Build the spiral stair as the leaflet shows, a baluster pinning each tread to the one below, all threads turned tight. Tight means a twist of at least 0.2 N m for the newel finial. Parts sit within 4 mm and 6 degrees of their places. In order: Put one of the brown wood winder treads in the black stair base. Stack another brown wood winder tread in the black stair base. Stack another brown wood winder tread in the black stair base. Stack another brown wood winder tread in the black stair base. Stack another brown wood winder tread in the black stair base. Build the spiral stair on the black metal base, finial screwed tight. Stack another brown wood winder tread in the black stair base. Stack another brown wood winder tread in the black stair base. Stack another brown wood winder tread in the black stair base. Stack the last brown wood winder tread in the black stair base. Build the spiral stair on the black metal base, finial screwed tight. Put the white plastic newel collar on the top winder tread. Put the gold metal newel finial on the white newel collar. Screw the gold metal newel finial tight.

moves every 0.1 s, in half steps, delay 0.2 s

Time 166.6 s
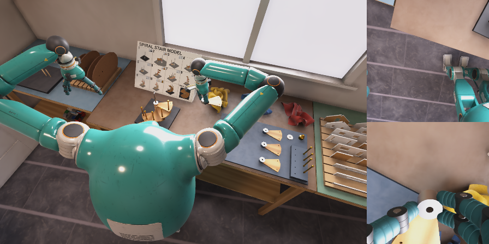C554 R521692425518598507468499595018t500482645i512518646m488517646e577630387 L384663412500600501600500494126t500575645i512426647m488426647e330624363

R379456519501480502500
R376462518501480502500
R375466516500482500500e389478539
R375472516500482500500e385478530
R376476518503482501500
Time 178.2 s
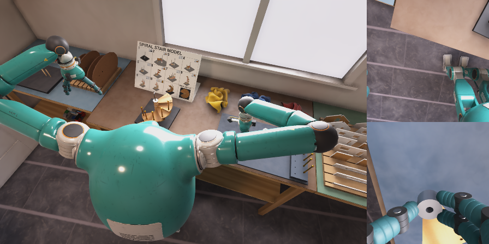C554 R571713384519598495527500596018t500482645i512517646m488517646e598625330 L384663412500600501600500494126t500575645i512426647m488426647e330624363

R396454569501470502500e472510620
R396454564500470500500
R393454561500470500500
R390454558500472500500
R388454554501472502500
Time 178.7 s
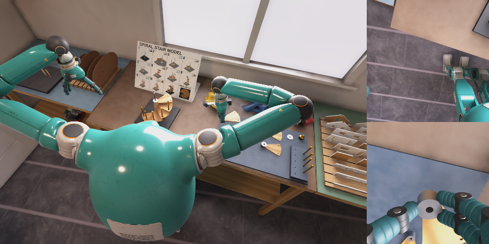C554 R544700403520598501499500600018t500482645i512517646m488517646e594629362 L384663412500600501600500494126t500575645i512426647m488426647e330624363

R387454551501470502500
R385454547500470500500e412482588
R384454545500470500500e406478578
R383456541500470500500e402480568
R382458538501470502500e398482557
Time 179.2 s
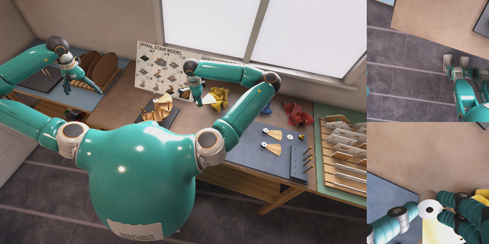C554 R514688418519598505472500596018t500482645i512517646m488517646e573627390 L384663412500600501600500494126t500575645i512426647m488426647e330624363

R379464536501472502500e393484550
R378466535503472501500e389486541
R378476533502470499500e386492534
R379476530503470501500e388490522
R395482524501476502500e404494514
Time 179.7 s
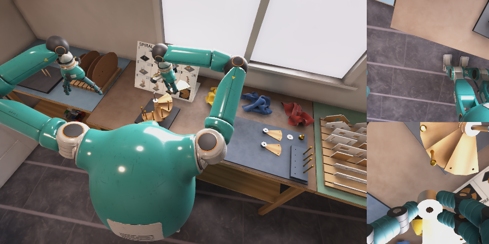C554 R481678428516598510447500585018t500482645i512517646m488517646e544623405 L384663412500600500600500494126t500575645i512426647m488426647e330624364

R424486519501482502500e429496504
R459492512
hold
hold
hold
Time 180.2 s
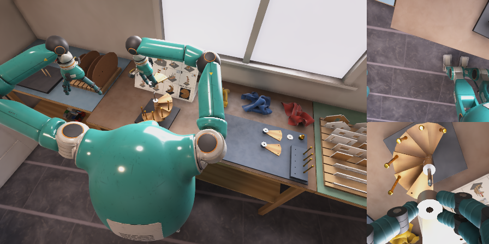C554 R457673434514598513432500573018t500482645i512517646m488517646e521621408 L384663412500600501600500494126t500575645i512426647m488426647e330624363

hold
R500500500500498500500
R501510502
R505530507503500501500
R507548508503500503500
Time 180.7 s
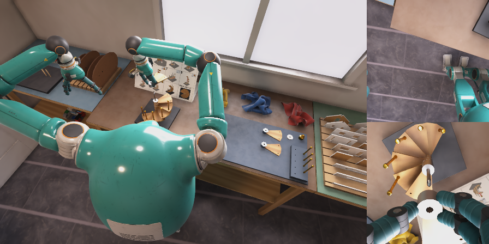C554 R457673434513598514431499573018t500482645i512517646m488517646e522621409 L384663412500600501600500494126t500575645i512426647m488426647e330624363

R507552508
R504550505
R501540502
R500526500
hold
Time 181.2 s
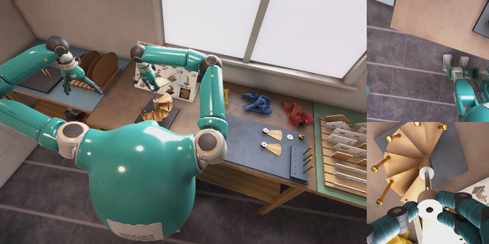C554 R458685436512598515431497572018t500482645i512517646m488517646e524628410 L384663412500600501600500494126t500575645i512426647m488426647e330624363

hold
hold
hold
R500516500
R500534500t500514494i500488496m500489496
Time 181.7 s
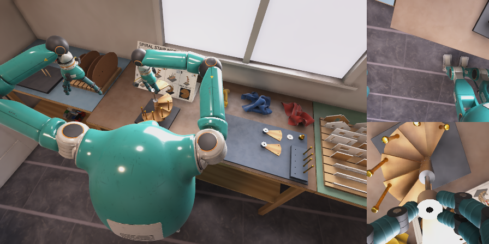C554 R458688436512598515431497572018t500482645i512517646m488517646e525630411 L384663412500600501600500494126t500575645i512426647m488426647e330624363

R501548502t500513495i500489497m500489497
R501554502m500490497e500524504
R501550502i500490497e500520504
R501538502t500512496m500491497
R501520502t500511496i500491497
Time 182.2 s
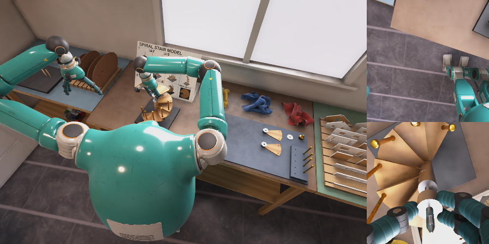C554 R458699436512598515431497572018t500482645i512517647m488517646e525634412 L384663412500600501600500494126t500575645i512426647m488426647e330624363

R501506502t500510496m500492497
Ri500492497
Rm500493498
R500500500
R500504500
R497506499500502500500
R497506499t500511496i500491497m500492497
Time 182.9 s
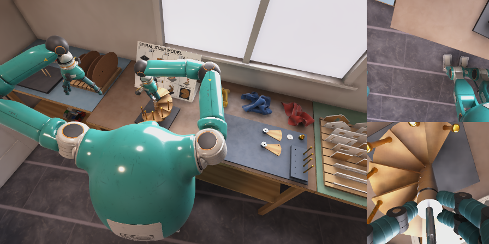C554 R458703436512598515431497572019t500482645i512517646m488517647e524637412 L384663412500600501600500494126t500575645i512426647m488426647e330624363

hold
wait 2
Rt500506498i500496499m500496499
R500502500t500501500i500499500m500499500
Rt500498500i500502500m500501500
Rt500497500i500503500m500503500
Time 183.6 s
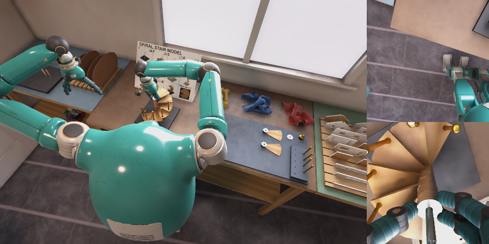C554 R458704436512598515432497573019t500481645i512517646m488517646e524638412 L384663412500600501600500494126t500575645i512426647m488426647e330624363

R500500500t500497500i500504500m500504500
Rt500493500i500508500m500508500
hold
hold
R499488498
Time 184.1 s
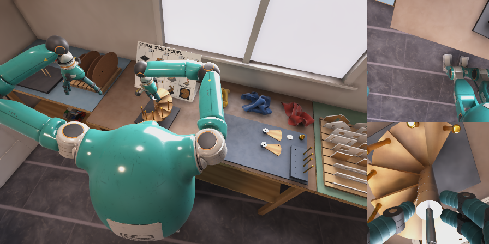C554 R458704436512598515432497573029t500476646i512522647m488522647e524638412 L384663412500600501600500494126t500575645i512426647m488426647e330624363

R499474498
R497460497
R496450495
R499428496
R503414497
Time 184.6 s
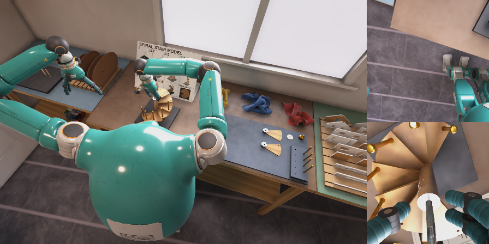C554 R458699436512598515432497573038t500472645i512527647m488527647e524635412 L384663412500600501600500494126t500575645i512426647m488426647e330624363

R519426493500502500500
R540452487500506500500e539468489
R574480475500512500500e570480486
R604500464499516498500e598494481
R617522459497518499500e610508474
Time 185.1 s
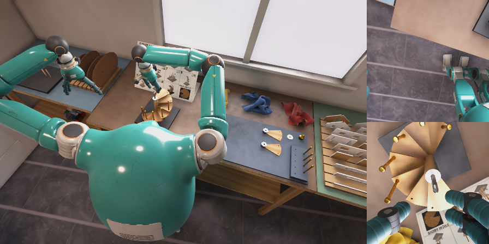C554 R462681434512598515433497574038t500472645i512527647m488527647e528625410 L384663412500600501600500494126t500575645i512426647m488426647e330624363

R621534459497520499500e613514465
R623540458499520498500e615516453
R621540457499520498500e609516445
R621542457497520499500e608516434
R621540457497520499500
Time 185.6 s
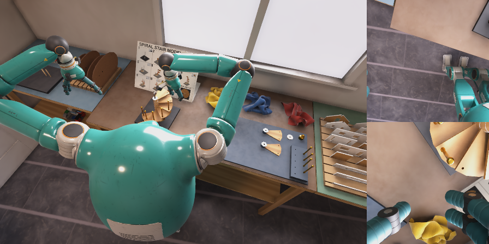C554 R493686423515598513446497584038t500472645i512527647m488527647e557627401 L384663412500600501600500494126t500575645i512426647m488426647e330624363

R623540457499520498500
R621538457499520498500
R623540457497520499500
R623540458497520499500
R623538458500520500500
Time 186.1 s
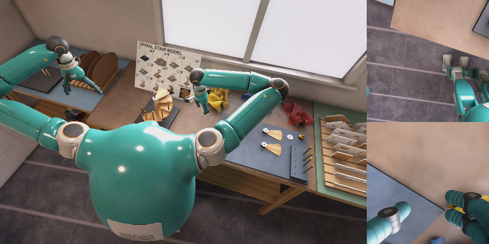C554 R522696412517598509461498592038t500472645i512527647m488527647e585631379 L384663412500600501600500494126t500575645i512426647m488426647e330624363

R623538457500520500500
R622538455499518498500
R623540457499518498500
R623540457499520498500
R623538457499520498500
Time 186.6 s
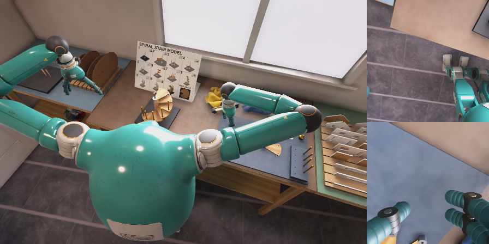C554 R559708399518598505481499598038t500472645i512527647m488527647e598629345 L384663412500600501600500494126t500575645i512426647m488426647e330624363

R623538457500520500500
R619536458500518500500
R600530465499516498500e496494467
R577524472499512498500
R542512486
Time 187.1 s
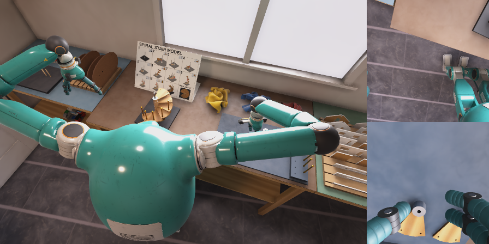C554 R591718387519598501499500600038t500472645i512527647m488527647e597622325 L384663412500600501600500494126t500575645i512426647m488426647e330624363

R513506495500502500500
R500500500
hold
R502504499m500499500
R517532500t500505499i500496499m500496499
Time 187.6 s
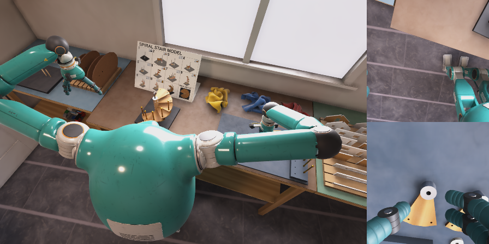C554 R602722384519598499505500600038t500472645i512527647m488527647e597622322 L384663412500600501600500494126t500575645i512426647m488426647e330624363

R530562499499502498500t500503500i500497500m500497500
R526574501t500506499i500495499m500495499
R513568501t500499500i500501500m500500501
R504540500t500499500i500501500m500501500
hold
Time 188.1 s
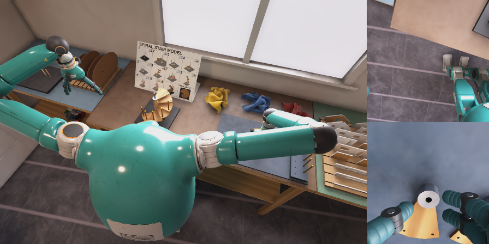C554 R607734383519598499506500600030t500477645i512523646m488523646e599626328 L384663412500600501600500494126t500575645i512426647m488426647e330624363

hold
hold
R500500500t500503500i500497500m500496500
R501500497t500509500i500490500m500495500
R501502497t500504500
Rt500504500i500496500m500495500
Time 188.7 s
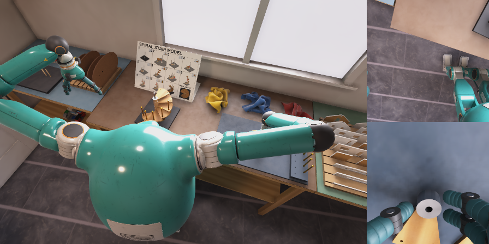C554 R607738383520598499506500600032t500475645i512524646m488524646e599628331 L384663412500600501600500494126t500575645i512426647m488426647e330624363

Rt500499500i500501500m500495500
Ri500499500m500499500
Rt500507498i500494498m500496498
Rt500513496i500490497m500493497
Rt500512496
R500492500t500511496i500491497m500492497
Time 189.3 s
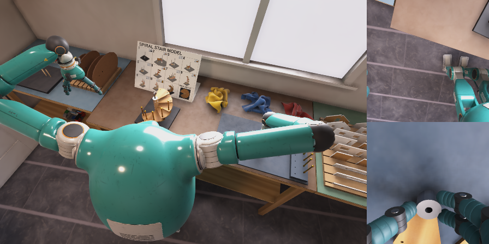C554 R607738383520598499506500600020t500481645i512517646m488518646e599628331 L384663412500600501600500494126t500575645i512426647m488426647e330624363

R500482500
R500468500t500511495i500490497
R496458500t500512495
R477452507500492500500m500491497
R455448516500482500500i500489496
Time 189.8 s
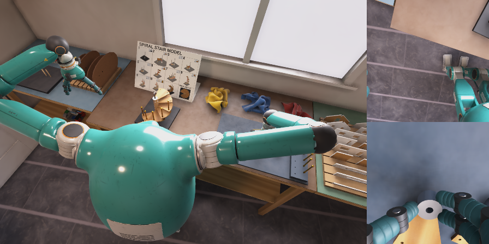C554 R607733383520598499506500600019t500482645i512517646m488518646e599626328 L384663412500600501600500494126t500575645i512426647m488426647e330624363

R425448527500470500500t500512495
R402454534498464501500t500513495m500490497
R388456537498460501500
R386454538500458500500t500514494i500488495m500489496
R387454540500458500500
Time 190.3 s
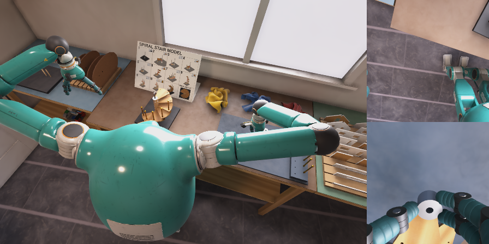C554 R592721388519598503485500599019t500482645i512517646m488518646e598623326 L384663412500600501600500494126t500575645i512426647m488426647e330624363

R389456539500458500500t500515494i500487496m500488496
R389456539500458500500
R386454538500458500500e494512584 Le502500499
R387454540501458502500
R389454539498458501500
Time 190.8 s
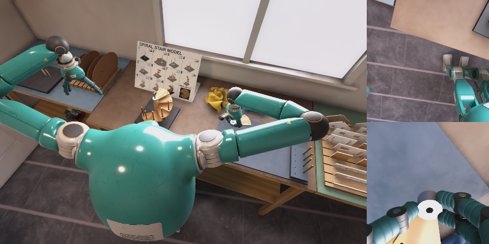C554 R558707400517598511445500583018t500482645i512516646m488518646e599627340 L384663412500600501600500494126t500575645i512426647m488426647e330624363

R388454537498458501500
R386454538501458502500
R387454540501458502500
R387454540500458500500e435488598
R386452538500458500500e426482591
